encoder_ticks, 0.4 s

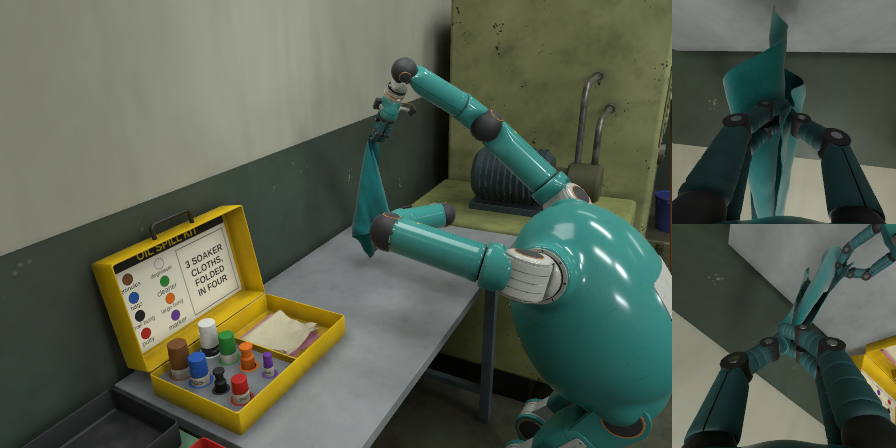R joints 158 35 -83 40 89 -106 -97, 620 -93 1292, 50 -17 -85, -53 71 -46, 0, tips 0 -3 145, 12 2 146, -12 3 147. L joints 124 36 -85 111 26 -89 12, 600 -70 1019, 94 -13 -31, 13 99 0, 0, tips 0 5 145, 12 -2 147, -12 -3 146. Torso joints 384. Base. Camera -148 1312 1643, 52 -77 -37, -84 -53 -6
3844,2448,1102,2503,3064,840,948,0,0,-3,145,12,2,146,-12,3,147,3458,2456,1078,3309,2341,1033,2180,0,0,5,145,12,-2,147,-12,-3,146,384,0,0,2048

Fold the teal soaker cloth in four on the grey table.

3827,2456,1103,2516,3053,866,874,0,0,28,123,12,-22,132,-12,-23,131,3481,2450,1111,3313,2445,1015,2164,0,0,-25,123,12,23,131,-12,21,132,384,0,0,2048
